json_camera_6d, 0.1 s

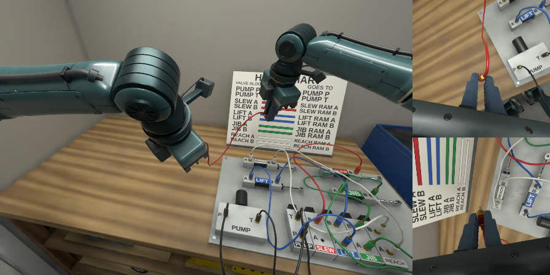R 188 -68 533, 2 60 80, 23 78 -59, 11. L -39 41 377, 11 46 88, 62 66 -42, 11. Base. Head 0 34. Camera 1343, 0 -83 -56
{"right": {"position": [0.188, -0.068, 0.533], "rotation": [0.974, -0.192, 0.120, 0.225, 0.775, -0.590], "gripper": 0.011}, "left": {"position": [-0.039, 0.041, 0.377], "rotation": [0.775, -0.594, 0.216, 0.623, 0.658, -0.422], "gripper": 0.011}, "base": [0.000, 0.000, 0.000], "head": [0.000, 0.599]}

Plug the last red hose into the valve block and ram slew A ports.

{"right": {"position": [0.188, -0.068, 0.533], "rotation": [0.974, -0.192, 0.120, 0.225, 0.775, -0.590], "gripper": 0.000}, "left": {"position": [-0.039, 0.041, 0.377], "rotation": [0.775, -0.595, 0.216, 0.623, 0.659, -0.422], "gripper": 0.000}, "base": [-0.005, -0.031, -0.049], "head": [0.000, 0.599]}
